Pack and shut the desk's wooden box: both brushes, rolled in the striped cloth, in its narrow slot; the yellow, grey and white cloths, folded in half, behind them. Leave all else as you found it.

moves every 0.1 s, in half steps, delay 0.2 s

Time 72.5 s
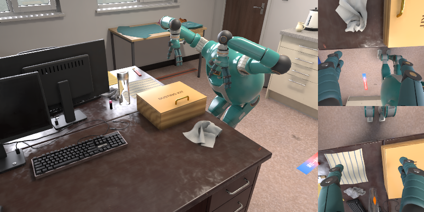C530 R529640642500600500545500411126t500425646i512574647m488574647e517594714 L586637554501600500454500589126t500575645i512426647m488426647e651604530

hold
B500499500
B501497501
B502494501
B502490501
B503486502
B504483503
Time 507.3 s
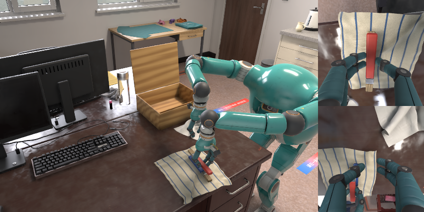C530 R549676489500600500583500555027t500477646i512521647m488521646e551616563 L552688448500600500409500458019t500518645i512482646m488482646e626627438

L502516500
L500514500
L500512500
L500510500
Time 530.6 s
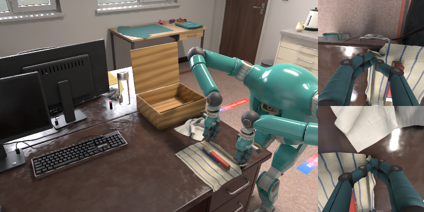C530 R570694501503600502583496555000t500494645i512505647m488504647e553606566 L598694458504600502417504445000t500506645i512496646m488495647e656625413

R488486491506500492500 L488486491505500493500
R486486491506500492500 L485486489506500490500
R485488489506500490500 L485488489506500490500
R483488489506500490500 L485488489506500490500
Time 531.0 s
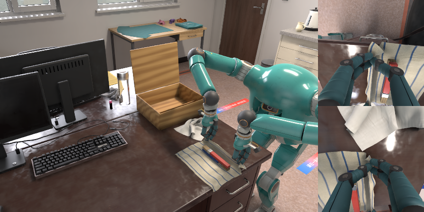C530 R567690500509599507583489555000t500494645i512505647m488504647e553607565 L596691456510599506417511445000t500506645i512496646m488496647e654624414

R483488489506500490500 L483488489506500490500
R483490489506500490500 L483490489506500490500
R483492489508500490500 L483492489506500490500
R483494489508500490500 L483494488506500488500
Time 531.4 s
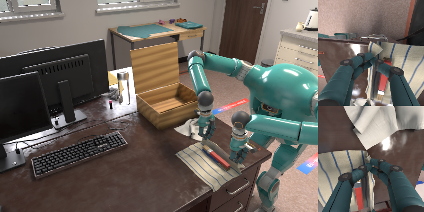C530 R564688497516598511581480555000t500494645i512505647m488504647e553609562 L592688454517598511418520446000t500506645i512496646m488496646e650625416

R483496488508500490500e506510472 L483498488508500488500
R483498488508500488500e505516468 L483500488508500488500
R480500486508500488500e505522468 L482500486508500488500
R481500488509502488500e507522470 L481500488508500488500
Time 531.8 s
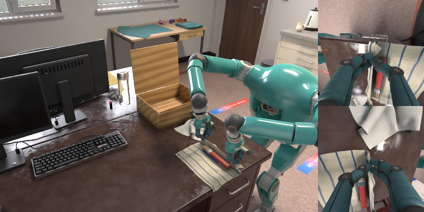C530 R560686495524595517579470553000t500494645i512505647m488504647e554612557 L589687452525595517421530447000t500506645i512496646m488496646e645626419

R481500488509502488500e509524467 L481500488507500486500
R483500488508500488500e510524463 L483500488507500486500
R483504488508500488500 L483504488508500488500
R483506489508500490500 L483506488508500490500
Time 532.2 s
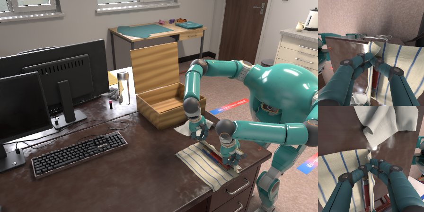C530 R556686492534591523576459550000t500494645i512505647m488504647e555617550 L585687449535591522424541449000t500506645i512496646m488496646e639628424

R483510489506500490500 L483510489506500490500
R486514491506500490500 L485514489506500490500
R486516491508500490500 L486516491506500490500
R486516491506500490500 L486516491506500490500
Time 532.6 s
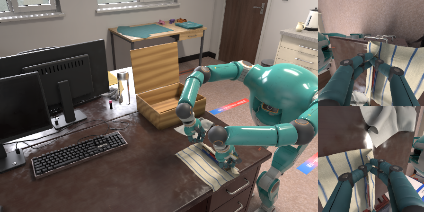C530 R552688490541587528572450548000t500494646i512505647m488504647e558623541 L581688447542587528428550452000t500506645i512496646m488496646e632632430

R488514492505500493500 L490516492505500493500
R492514494505500495500 L492514494503500493500
R498516500505500495500 L495510495
R501514506505500497500e524522472 L498508498
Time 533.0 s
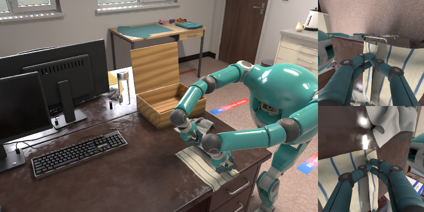C530 R550691488547582531569443546000t500494646i512505647m488504647e564633531 L578691445547582532431557454000t500506645i512497646m488496646e625636439

R496504501502500500500e526514478 L498506498500500498500
R494494493497498503500e518510481 Le491498514
R496494493 L500502500500500500500
hold
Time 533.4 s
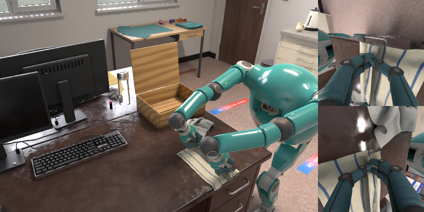C530 R550693488549581533567441544000t500494646i512505647m488504647e571639524 L578693445549581532433559455000t500506645i512497646m488496646e621638444

L500502500
hold
hold
hold
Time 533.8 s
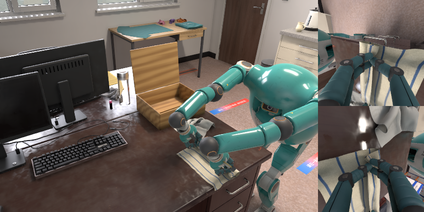C530 R549692488548581532568442545000t500494646i512505647m488504647e572640523 L578693444549581532433558455000t500506645i512497646m488496646e621638444

Rt500516491m500488494 Li500511495
Rt500509494i500494496m500494496 Lt500491495i500505497m500506497
Rt500496498i500505499m500506499 Lt500504498i500493499m500494499
Rt500487500i500513500m500514500 Lt500513500i500485501m500486500
Rt500485501i500515501m500515501 Lt500515500i500484501m500485500
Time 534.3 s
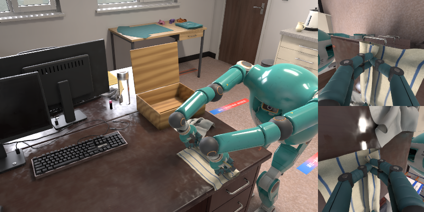C530 R549692488548581532568442545000t500494645i512505646m488504646e572640523 L578693444549581532433558455000t500506645i512496646m488496646e621638444

Rt500489501i500511501 Lt500511501i500489501m500488501
Lm500495501
Rt500499500i500501500m500501500 Li500499500
hold
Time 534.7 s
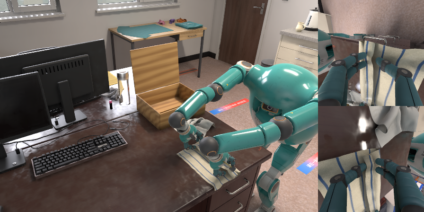C530 R549692488548581532568442545022t500480645i512519646m488519647e572640523 L578693444549581532433558455022t500520645i512481646m488481646e621638444

hold
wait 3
R496494499498500502500e491480504 L498494498498500502500
R493488497497500505500i500501500m500501500 L497488497497500505500i500499500m500499500
R491480496495500507500 L494480493495500507500
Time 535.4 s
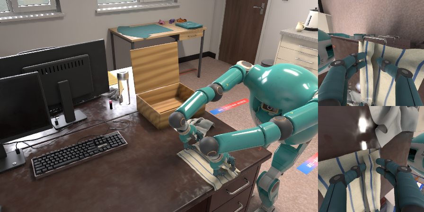C530 R549692488548581532568442545023t500479645i512519647m488519647e572640523 L578693444549581532433558455023t500521645i512481646m488481647e621638444

R488476494492500510500t500499500 L490474492492500512500t500501500
R484472493491500514500e479440534 L488472491491500514500
R482470492489502517500 L485470487489500517500
R479472488486500520500 L480470486488500519500
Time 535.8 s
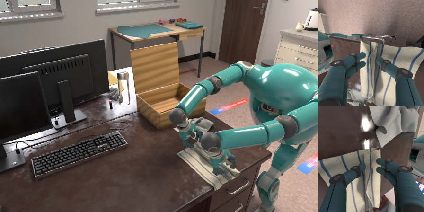C530 R547689487544585529570447547024t500479645i512520647m488520647e569629527 L576689443544585529429553453024t500521645i512480646m488480647e624633440

R477474487486500522500e487452532 L480470486486500522500t500499500m500501500
R477476487486500522500t500501500e485464534 L478474486486500522500
R476482485484500522500m500499500e484470530 L476480485486500522500t500499500
R476490485486500522500i500499500e488478527 L476488485486500522500i500501500
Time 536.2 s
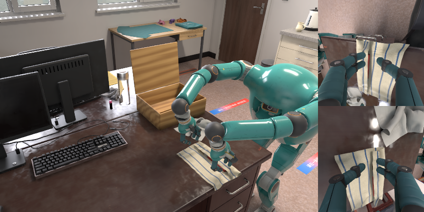C530 R543682484531593521577463551025t500478645i512520647m488520647e565617534 L572683440531593520423537449025t500522645i512480646m488480647e628626435

R474492485486500520500e489482525 L474488483486500522500i500501500m500501500
R474498485486500520500 L471496482486500520500
R472498486488500517500m500499500 L469500482488500517500
R475500487489500515500t500501500i500499500 L471500482489500517500t500499500i500501500
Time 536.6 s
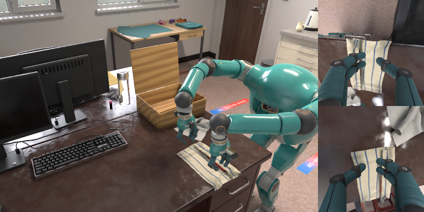C530 R537680481515598511582481555023t500479645i512520647m488519647e562612540 L566680436516598510418519446023t500521645i512480646m488481647e632621432

R477500487491500514500 L474500485491500514500
R484500491494500510500 L481500488494500510500
R488500494495500507500 L486500493495500507500
hold
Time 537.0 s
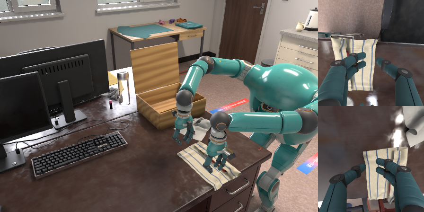C530 R531680477503600502583496556022t500480645i512519646m488519647e561610542 L560679432504600502417504445022t500520645i512481646m488481647e632620431

L500500498
hold
hold
R506500501m500499500 L506502507m500501500
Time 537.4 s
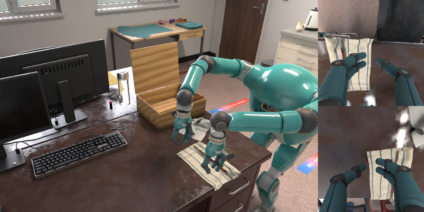C530 R530680477500600500583500556021t500480645i512519646m488518647e561610543 L558679431500600500417500445022t500520645i512481646m488481647e632620431

R515500503 L511502514
R526500504t500504499i500497499m500496499 L519500520t500496499i500503499m500504499
R534502507t500503500i500498500m500498500 L524500525t500498500i500503500m500502500
R543504509t500504499i500497499m500497499e504472516 L530500532t500496499i500503499m500503499
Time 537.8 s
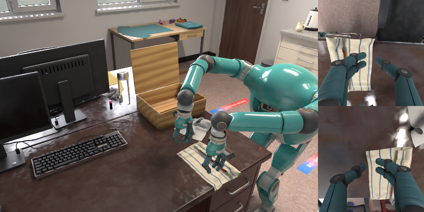C530 R531680477500600500583500556021t500480645i512519646m488518647e561609544 L559680433501600500417500445021t500520645i512481646m488482647e634620430

R549502509t500501501i500498501m500499501 L535502537t500499501i500502501m500501501
R553502506t500503499i500498499m500497499 L536502539t500498500i500501500m500502500
R551504507t500501501i500498501m500498501 L534504540t500494498i500505499m500506498
R549506507t500502499i500498499m500498499 L531506538t500498500i500501500m500502500e514490491
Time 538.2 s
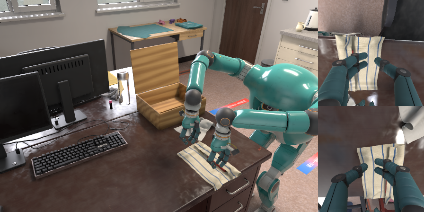C530 R540680479500600500583500556015t500484645i512516646m488515646e561603547 L566680439500600499417500445015t500516645i512484646m488485646e639618426

R549508507t500506498i500495499m500495499 L531508538t500495499i500504499m500504499e513488493
R551512507t500501500i500499500m500499500 L531512538t500502501i500499501m500499501
R548514505t500503499i500497499m500497499 L529516537t500497499i500503499m500503499
R544516504t500499502i500499501m500499501e509488496 L526516531t500500501i500501501m500501501
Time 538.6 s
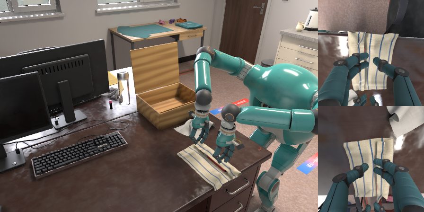C530 R551681480500600500583500555009t500487644i512513646m488512646e562599549 L573681448500600499417500445009t500513644i512487646m488488646e643615423

R538516504t500501500i500499500m500499500 L520514526t500499500i500501500m500501500
R527512502t500505498i500496499m500495498 L515512519t500494498i500504499m500504499
R516508500t500501500i500499500m500499500 L509510514t500499500i500501500m500501500
R508506500t500505498i500496498m500495498 Lt500495498i500505498m500505498
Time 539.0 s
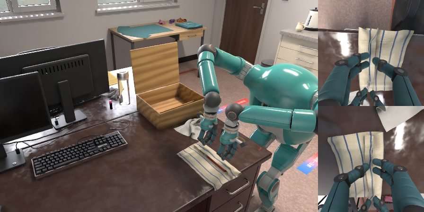C530 R561685481500600500583500556006t500488645i512511646m488510646e564597549 L578685455500600500417500445006t500512645i512488646m488489646e644615422

Rt500499501i500500501m500501501 L502502502t500501501i500500501m500500501
R500500500t500505498i500496499m500496499 Lt500495498i500504498m500504498
Rt500498501i500501501m500501501 L500500500t500502501i500499501m500499501
Rt500496502i500502501m500502501 Lt500503502m500497501
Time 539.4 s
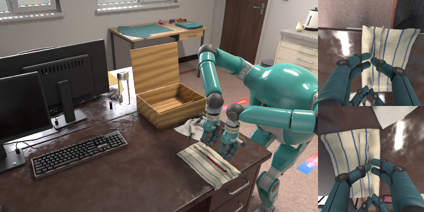C530 R564686481500600500583500556000t500492643i512508645m488507645e564597548 L580686457501600500417500445000t500508643i512492645m488493645e644616422

R500502500t500496502m500504501 L500502500i500498502
R500506500m500503501 L500506500
R500512502498500502500 L500512500
R500514502 L502516502498500502500t500501500
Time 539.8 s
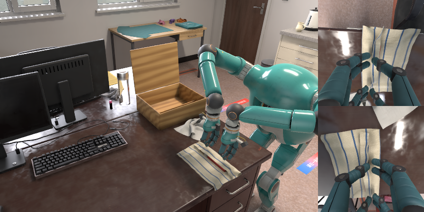C530 R564686481500600500583500556003t500489645i512510646m488509646e564597548 L580686457501600500417500445003t500510645i512490646m488491646e644616422

R502514502 L502518502
R502516502 L502518502
R502518502498500502500 L500518502498500502500
R500516502 L500518502
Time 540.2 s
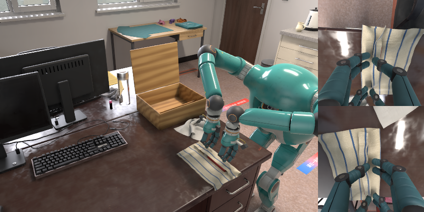C530 R564689482499600500583501556004t500489645i512510646m488510646e563598548 L580690457500600499417499445004t500511645i512490647m488490646e644617421

R500512500 L502514500
R502508500 L502508500
L500504500
hold
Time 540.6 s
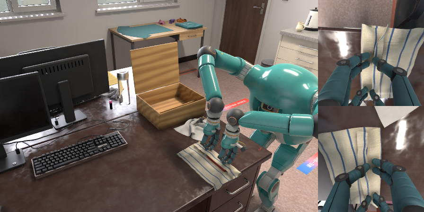C530 R564692482498600499583502555004t500489645i512510646m488510646e563599548 L581693457499600498417498445004t500511645i512490647m488490646e644619421

R500500500
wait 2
R500502500 L500500500
R500504500 L500502500
R500504500 L500504500
R500504500 L500504500
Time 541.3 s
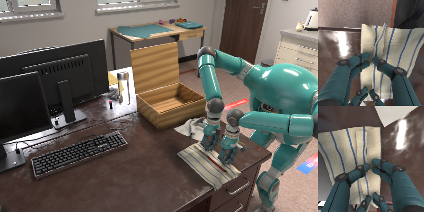C530 R564693482498600499583502555004t500489645i512510646m488510646e563599548 L581693457499600498417498445004t500511645i512490647m488490646e644619421

R500504500 L500504500
R500504500 L500504500
hold
L500504500i500499500
hold
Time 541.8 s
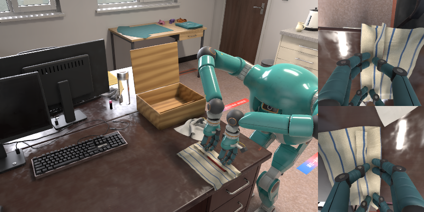C530 R564694482498600499583502556004t500489645i512510646m488509646e563600547 L581694457498600498417498445004t500511645i512490646m488490646e644619421

R498504500m500501501
Ri500500501
hold
Lt500500501
hold
Rt500497501i500503501m500504501 Lt500503501i500496501m500497501
R498506498i500504501m500505501 L498506498t500504501
R495506497t500496500i500506500m500507501 L497506497502500500500t500506500i500495500m500496500
R495506497t500497500i500506500m500507501 L497506497t500507500i500495500m500495500
R495504497t500496500i500507500m500508501 L495504495502500498500t500507500i500494500m500495500
R495504497502500498500t500495500i500507500m500508501 Lt500508501i500493501m500494501
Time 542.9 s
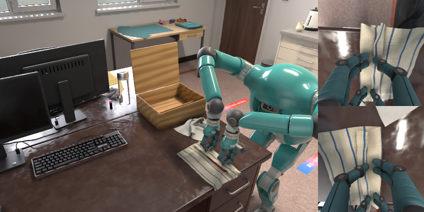C530 R564693482498600499583502555008t500487646i512512647m488512646e563600547 L580694457498600499417498445007t500512645i512488646m488489646e644620421

R495506497t500495500i500508500m500510501 L495504497502500498500t500510501i500492501m500492501
R496506499502500498500t500496500 L495504495502500498500i500492501m500492501
R496504499503500497500t500494501i500507501m500510501 L495506495502500498500t500511501i500491500m500491500
R496506499503502495500t500494501m500509501 L495506495503500495500i500493500m500493500
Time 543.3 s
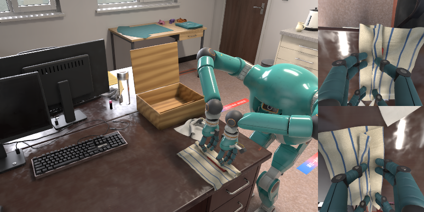C530 R563694481499600499583501556018t500483645i512519646m488517646e562601547 L579694457500600500417499445017t500517645i512483646m488484646e643620421

R495506497505500495500t500491501i500506501m500510501 L497506495505500493500t500512501i500492500m500491500
R493506497506500492500t500491501m500509501 L494506493505500493500t500509501i500499500m500497500
R493508495506500490500t500488501i500507500m500506500 L494508493506500490500t500510501i500500501m500499500
R491508496506500490500t500490501i500503500m500499500 L494508493506500488500t500509502i500501500
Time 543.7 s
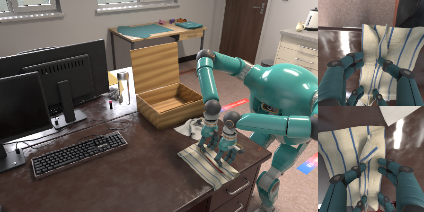C530 R562694480502600501583498555028t500480645i512524647m488525647e562603546 L578694456502600502417503445033t500525644i512474646m488475646e642621422

R493508497506500490500t500489501m500498500 L494510493506500488500t500511502i500498500m500498500
R493506495506500492500t500496500 L494512493506500490500m500498500
R493504495505500493500t500499500i500502500m500502500 L494512493504498491500t500513502i500496500m500496500
R493504495503500495500t500502500 L494510493503498493500t500513502
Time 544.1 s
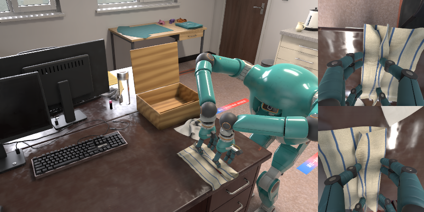C530 R561694480509599506583490555044t500468646i512530647m488529647e561607544 L577694455508599506417510445038t500528644i512474647m488474646e640622424

R493504495t500499500i500504500m500505500 L496510493503500495500t500516502i500495500m500495500
R495506495t500499500 L497510495t500514502
Ri500503500 L499508496501500496500t500508501
R498502498 L499506496t500502500
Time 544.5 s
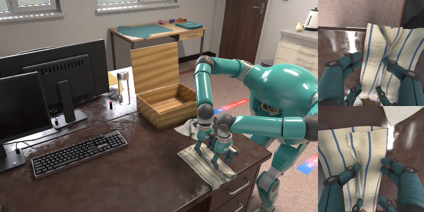C530 R560695479512599508582485555048t500467646i512532647m488531647e561610542 L576693455511599508417514445051t500537645i512470647m488469646e638623425

Lt500493500
R500502500 Lt500490499
Ri500499500 Lt500491499
Ri500498500
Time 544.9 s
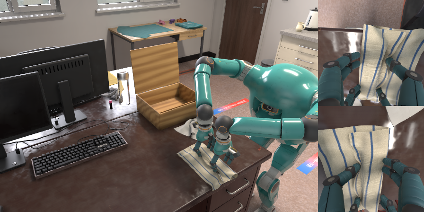C530 R559695479512599508582485555051t500466646i512535647m488533647e561611542 L575694454513599509418516445059t500543646i512467647m488467646e638624425

R500500500
Ri500498500
Ri500498500
Rt500499500i500499500m500501500 Lt500501500i500499500m500499500
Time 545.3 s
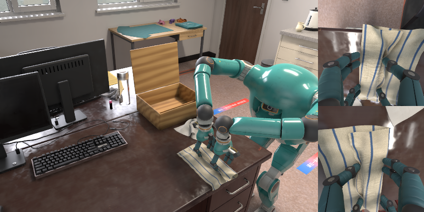C530 R559695479512599508582485555051t500466646i512534647m488533647e561611542 L575694454513599509418516445051t500535645i512467647m488467646e638624425

R500498500502500498500 L500498500
R500496498t500497500i500502500m500503500 L500496500t500503500i500496500m500496500
R497494497t500497500i500503500 L498494498m500497500
R495488497t500497500i500504500m500503500 L495492497t500503500i500496500m500496500
R491482496498500500500t500497500m500503500 L493486495498500502500
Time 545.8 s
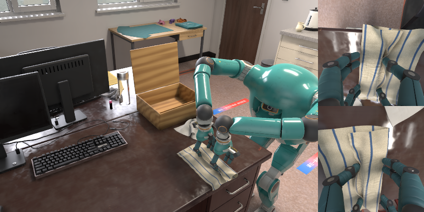C530 R559695479513599509582484555052t500465646i512534647m488534647e561611542 L575694454513599509418516445053t500536645i512466647m488466646e638624425

R487480495497500503500t500499500m500501500 L490482492497500503500t500501500i500499500m500499500
R480478494497500505500 L484478485495500505500
R474476494495500507500i500499500 L481478482495500507500t500497500i500503500m500503500
R470478495495502507500t500505499i500496499m500496499 L483480477495500507500t500496500
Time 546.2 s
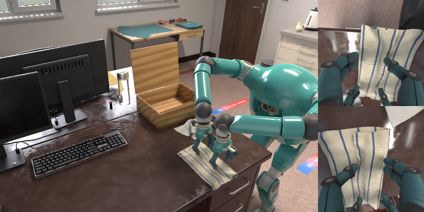C530 R557691478512599508582485555059t500462646i512537647m488537647e561610542 L574691453512599508418514445059t500538645i512463647m488463646e637623426

R468480495495500507500t500504500i500497500m500496500 L484482475495500507500t500497500i500503500
R467484497495500507500t500501500i500499500m500499500e503488503 L484484473495500507500t500497500i500502500m500502500
R465484500495500507500t500505500i500496500m500496500 L484484473495500507500t500493499i500506499m500506499
R465488500495500507500t500503500i500497500 L484486473495500507500t500495500i500505500m500505500
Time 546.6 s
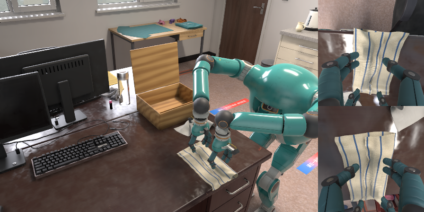C530 R551687476507600505583491555053t500465645i512535646m488535646e561608543 L570687448507600504417508445054t500535645i512465647m488465646e638621426

R467490499495500507500t500505500i500495500m500495500 L484490473495500507500t500496500i500505500m500504500
R469496497497500505500t500505500i500495500m500495500 L484496473t500496501i500504501m500504501
R470498496498500502500t500505500i500495500m500495500 L484500473498500502500t500496500i500504500m500504500
R470502496t500505500i500495500m500495500 L482502475t500495500i500505500m500504500
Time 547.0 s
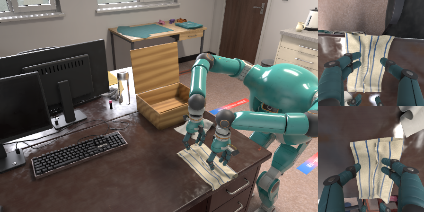C530 R543684476502600501583498555046t500468645i512532646m488531647e561607545 L566684442501600501417502445043t500530645i512470646m488470646e638619426

R472504496t500505500i500495500m500495500 L481502478t500495500i500505500m500505500
R476504495t500505500i500495500m500495500 L483504481t500495500i500505500m500505500
R480504494t500505500i500495500m500495500 L486506485498500500500t500495500i500505500m500505500
R487504495t500504500i500495500m500495500 L489504488i500505500m500505500
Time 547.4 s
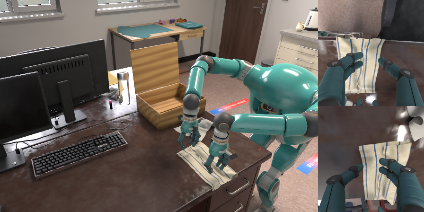C530 R537684475501600500583499555034t500474645i512526646m488525647e561610543 L562684436500600501417501445033t500525645i512475647m488474646e636621427

R493504497t500501500i500499500m500499500 L492504492t500499500i500501500m500501500
R496502499t500505498i500496499m500496499 Lt500494498i500505499m500505499
Rt500501500i500498500m500498500 Lt500498500i500502500m500501500
Rt500505499i500496499m500496499 Lt500493498i500506499m500505499
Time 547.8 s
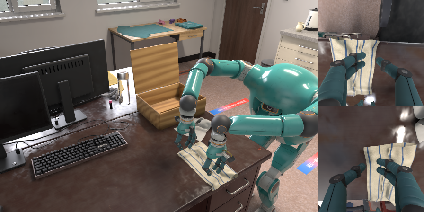C530 R533685474501600500583499555024t500479645i512521646m488520647e561613541 L560685433500600500417500445023t500520645i512480647m488479646e634622429

Rt500510497i500493498m500492498 Lt500503501i500499500m500500501
Rt500499500i500501500m500500501
R502504502t500496501i500502501 L500504500
R504508501m500504501 L502508502
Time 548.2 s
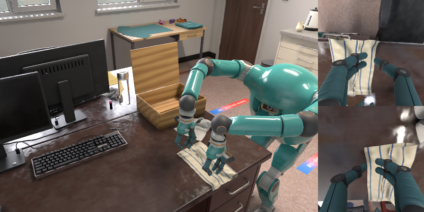C530 R533685474501600500583499555015t500485644i512517645m488516645e561613541 L560685433500600500417500445015t500515644i512484646m488483646e634622429

R505514503t500497501 L505514503
R505520505t500498501e500496502 L504518501
R505522505m500501500e498500502 L502522502
R505522503e498504500 L502524502
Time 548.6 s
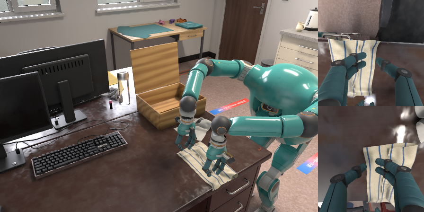C530 R534687475501600500583499555020t500481645i512518646m488518646e560613542 L560686434500600500417500445022t500520645i512481646m488481647e634623429

R502524502e498508500 L500524502
R502524500 L500524502
R500522500 L500524500
R500518500 L500522500
